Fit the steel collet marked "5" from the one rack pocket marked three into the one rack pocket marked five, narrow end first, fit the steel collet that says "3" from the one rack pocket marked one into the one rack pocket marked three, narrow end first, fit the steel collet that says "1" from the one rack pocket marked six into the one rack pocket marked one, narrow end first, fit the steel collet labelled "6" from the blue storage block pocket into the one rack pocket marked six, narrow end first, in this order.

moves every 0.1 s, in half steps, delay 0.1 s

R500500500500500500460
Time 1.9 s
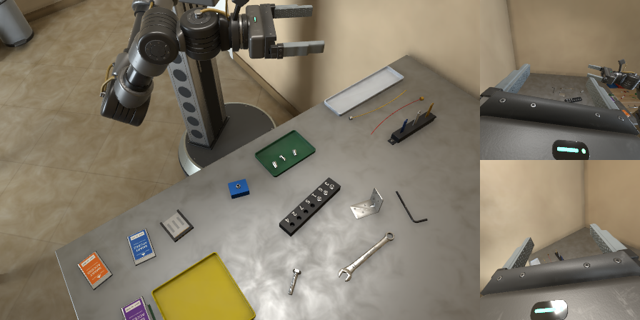C553 R525607406600507505506497400110e417648409 L542578489537507407407504463110e550531588

R502510498500500504460
R505526492499500510460
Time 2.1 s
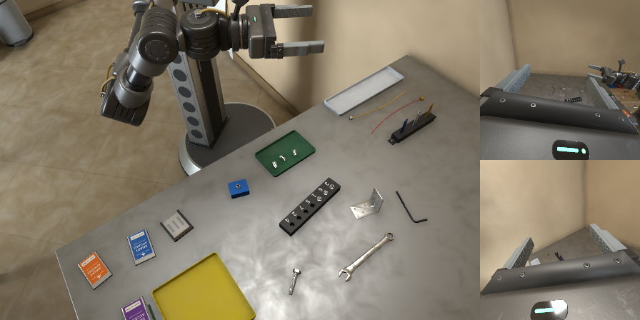C553 R525607405600507505506497400109e417648409 L542578489537507407407504463110e550531588

R509550485499500516460
R516572479498500524460
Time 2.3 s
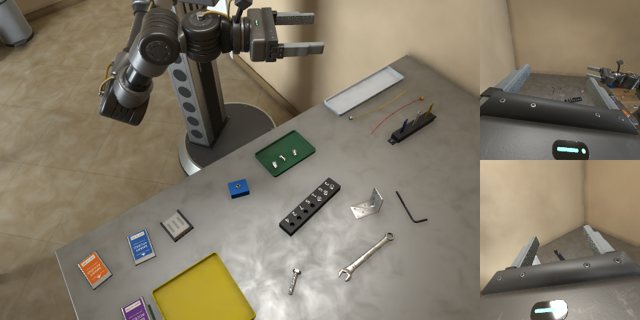C553 R526609405599510505506497400088e417648409 L542579489537507407407504463110e550531588

R520588473500500530460
R520598469500500534461
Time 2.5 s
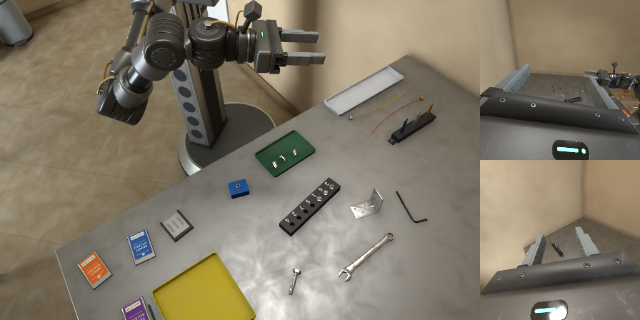C553 R527616403598518506506497400059e416646409 L542579489537507407407503463110e550531588

R520606469497500536500
R520608469497500538500
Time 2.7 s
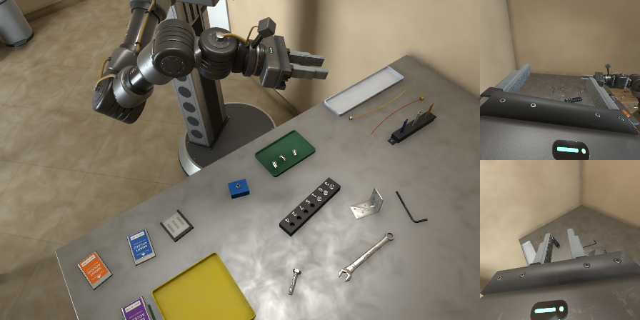C553 R530629399594532506507498400023e416643407 L542579489537507407407503463110e550531588

R520606469497502538500
R520608467497502538500e532454474
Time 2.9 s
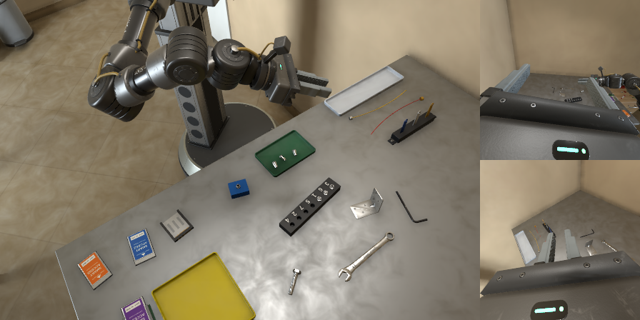C553 R532640396589545506507498400020e417638405 L542579489537507407407504463110e550531588

R520606467497502536500e546474479
R521608465499500536500e563496484
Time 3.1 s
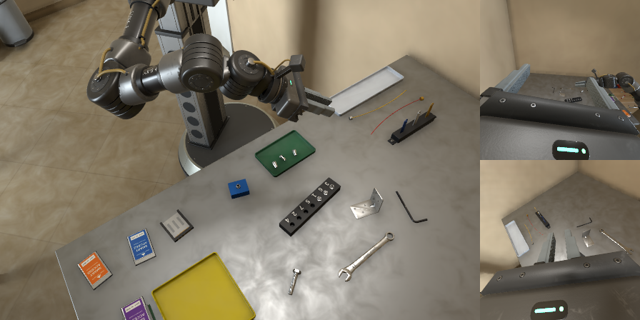C553 R534652392583556505507498400020e420633402 L542579489537507407407504463110e550531588

R520606467500500534500
R520606469500500534500
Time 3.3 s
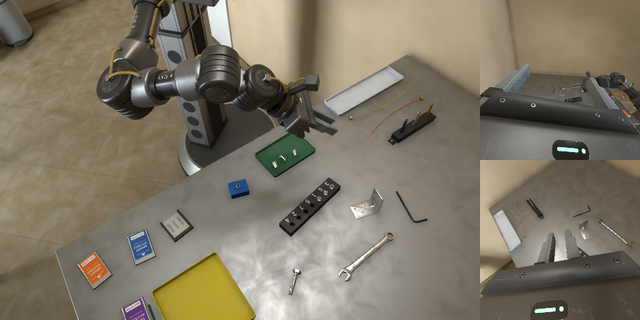C553 R536663389575566505507499400020e426633400 L542578489537507407407503463110e550531588

R518606471498502534500
R518606475498502532500
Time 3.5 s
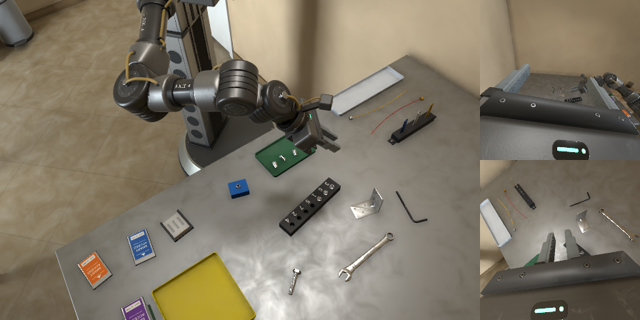C553 R538674385567574505507500400020e434635400 L542579489537507407407504463110e550531587

R515602481498500526500e566516505
R511592485497500520500e550514506
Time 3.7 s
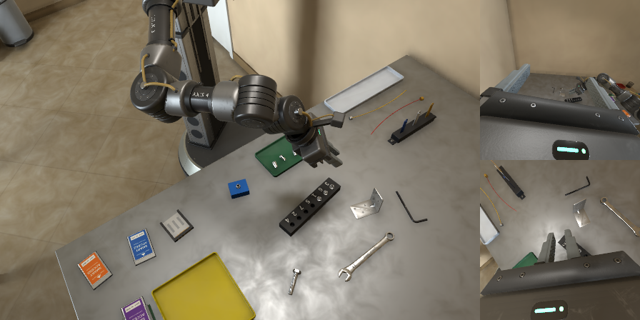C553 R540685383558581505507501400020e442637400 L542579489537507407407503463110e550531587

R505574490497502514500
R502554496499502508500
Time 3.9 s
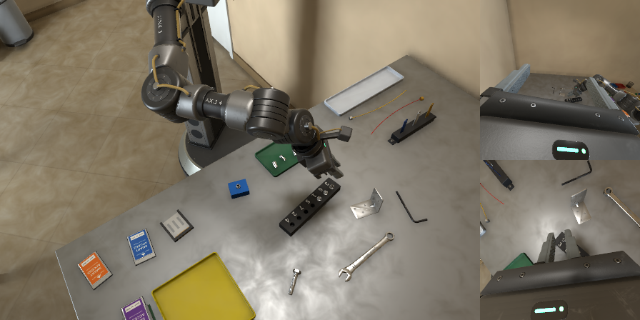C553 R541694381553585504507500400020e448639401 L542579489537507407407504463110e550531588

R500530498500500504500
R500514500
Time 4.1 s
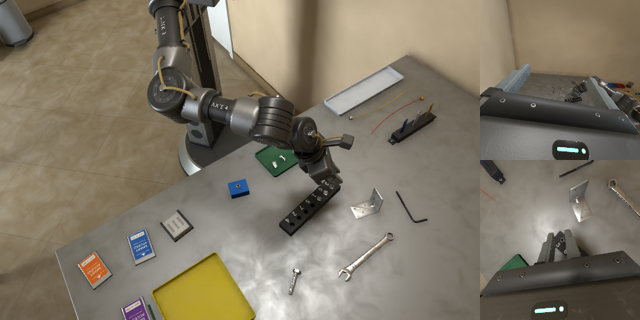C553 R541699381551586504507501400020e450641402 L542579489537507407407504463110e550531588

hold
hold
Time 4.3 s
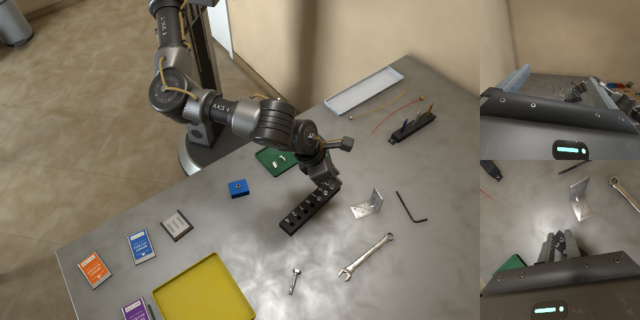C553 R541700381550586504507500400020e451641402 L542579489537507407407504463110e550531588

hold
R498510502
R498522504
